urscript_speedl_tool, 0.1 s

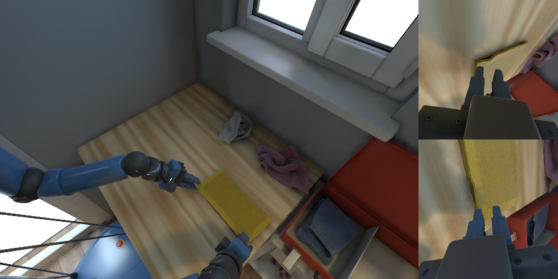R 95 666 115, 39 76 52, 58 -64 50, 16. L -57 667 301, 73 68 3, 58 -64 50, 16. Base. Camera 1472, 0 80 60, 100 1 0

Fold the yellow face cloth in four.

speedl(in_tool([0.007, 0.003, -0.057, 0.04, -0.04, 0.15]), a=5) # right
rq_move(212) # right
speedl(in_tool([0.006, 0.012, -0.068, 0.07, 0.00, 0.19]), a=5) # left
rq_move(211) # left
set_base([0.000, 0.000, 0.00])
